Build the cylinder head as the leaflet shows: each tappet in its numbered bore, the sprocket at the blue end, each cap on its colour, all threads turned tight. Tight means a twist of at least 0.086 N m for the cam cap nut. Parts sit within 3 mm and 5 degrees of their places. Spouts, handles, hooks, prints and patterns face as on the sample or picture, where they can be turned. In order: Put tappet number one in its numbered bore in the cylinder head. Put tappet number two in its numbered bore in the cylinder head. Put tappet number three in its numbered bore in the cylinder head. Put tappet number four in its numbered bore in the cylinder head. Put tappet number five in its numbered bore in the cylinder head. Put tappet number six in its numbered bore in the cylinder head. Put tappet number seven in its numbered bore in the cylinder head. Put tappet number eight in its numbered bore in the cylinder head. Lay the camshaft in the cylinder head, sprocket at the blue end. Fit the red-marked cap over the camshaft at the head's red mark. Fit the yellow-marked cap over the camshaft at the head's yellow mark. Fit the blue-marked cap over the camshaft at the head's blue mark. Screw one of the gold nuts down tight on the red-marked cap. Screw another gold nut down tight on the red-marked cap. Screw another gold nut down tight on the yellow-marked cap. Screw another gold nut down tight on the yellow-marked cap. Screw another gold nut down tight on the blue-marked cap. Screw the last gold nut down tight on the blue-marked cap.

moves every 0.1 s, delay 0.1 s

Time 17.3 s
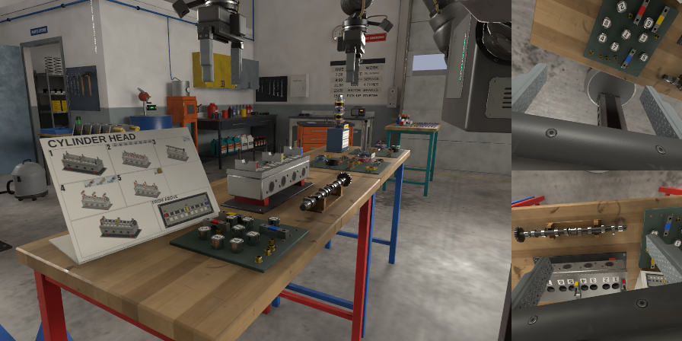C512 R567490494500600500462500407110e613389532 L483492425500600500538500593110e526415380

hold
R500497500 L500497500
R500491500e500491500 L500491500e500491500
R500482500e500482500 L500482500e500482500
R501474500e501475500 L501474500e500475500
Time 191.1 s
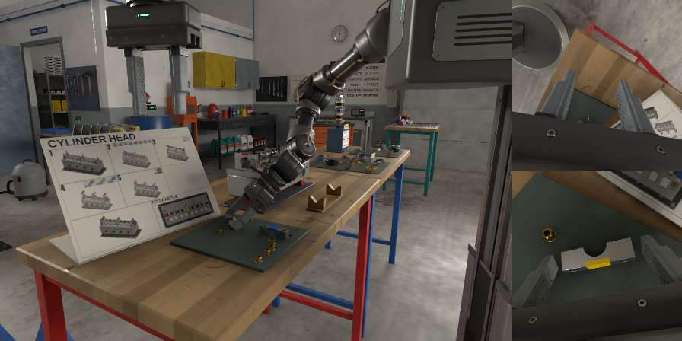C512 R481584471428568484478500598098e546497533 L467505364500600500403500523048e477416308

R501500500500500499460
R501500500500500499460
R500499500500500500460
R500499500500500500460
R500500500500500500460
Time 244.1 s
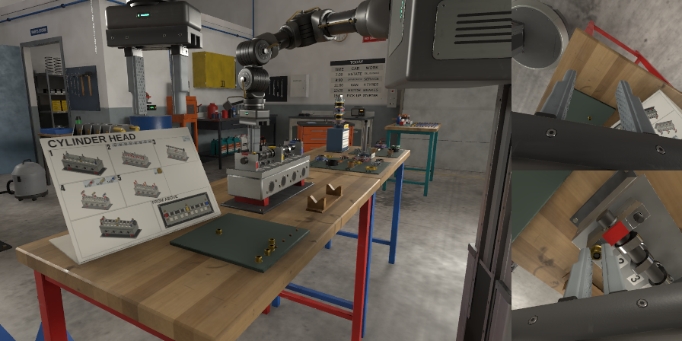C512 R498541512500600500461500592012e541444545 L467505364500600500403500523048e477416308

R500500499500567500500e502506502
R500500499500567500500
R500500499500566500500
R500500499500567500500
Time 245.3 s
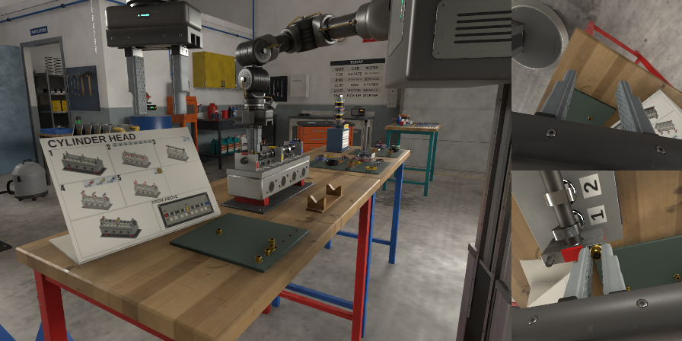C512 R498541512500600500580500439012e542448546 L467505364500600500403500523048e477415308

R499500499500567500500e499497500
R499500499500566500500e500496500 Le500501500
R499500499500562500500
R499500499500541500500
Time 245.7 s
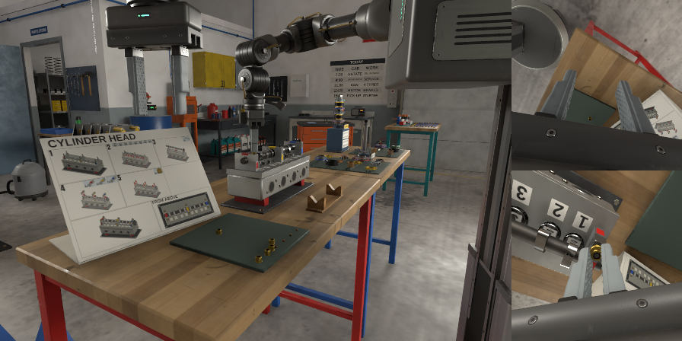C512 R498541512500600500503500400012e542448545 L467505364500600500403500523048e477416308

R499500499499519500500
hold
hold
R499500499500500501510
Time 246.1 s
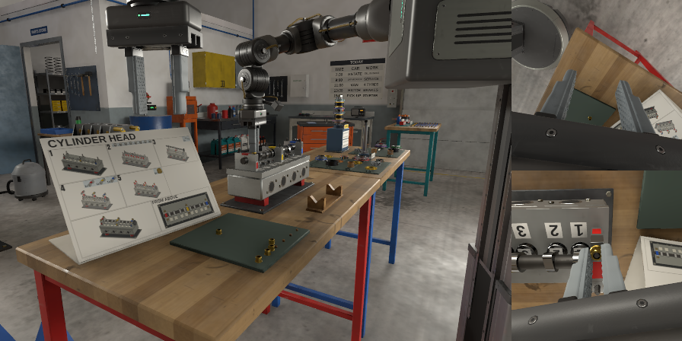C512 R498541512501600500467500406012e542449546 L467505364500600500403500523048e477416308

hold
hold
hold
R501500501500495500500
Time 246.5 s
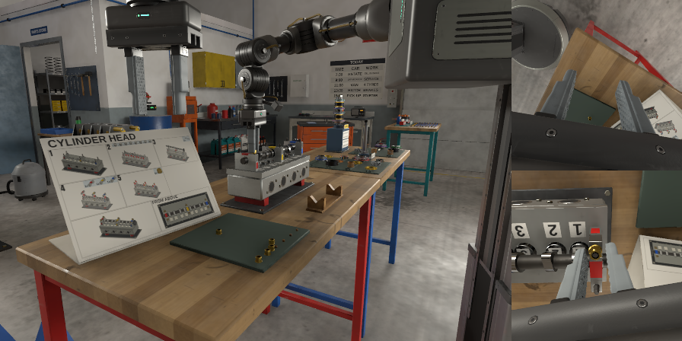C512 R497541512500600500467500406022e542449546 L467505364500600500403500523048e477416308

R501500501500475500500
R501500501500453500500e498492498
R500500500500438500500
R500500500500434500500
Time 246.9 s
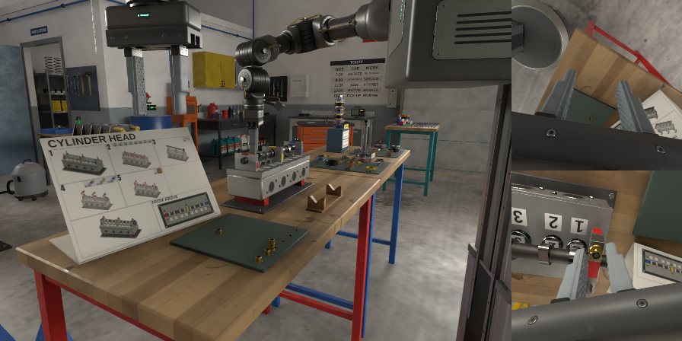C512 R498541512500600500495500400022e542448546 L467505364500600500403500523048e477416308

R500500499500433500500
R500499499500434500500e498491499
R500499500500433500500
R500500500500433500500
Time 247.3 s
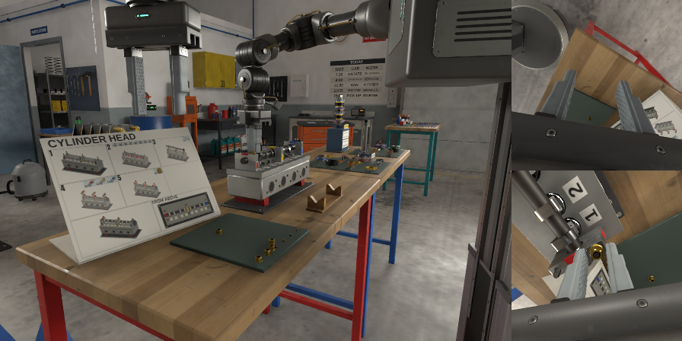C512 R498541512500600500573500431022e541446545 L467505364500600500403500523048e477415308

R500500500500434500500e496491496
R500500500500434501500
R500499500500434501500
R500499500500434500500e498491498
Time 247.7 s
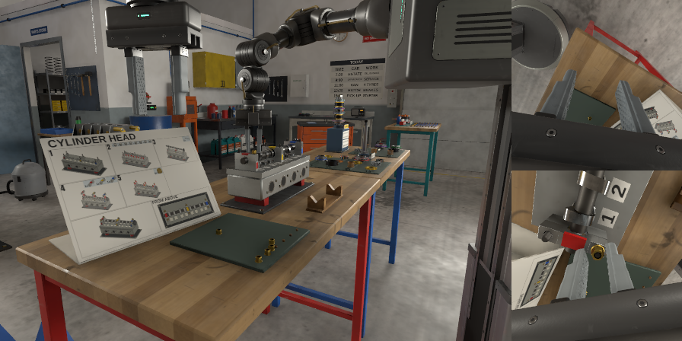C512 R498541512500600500599500512022e540442544 L467505364500600500403500523048e477416308

R501500500500434500500
R500500500500434500500
R500500500500434500500e500499500
R500500500500434500500
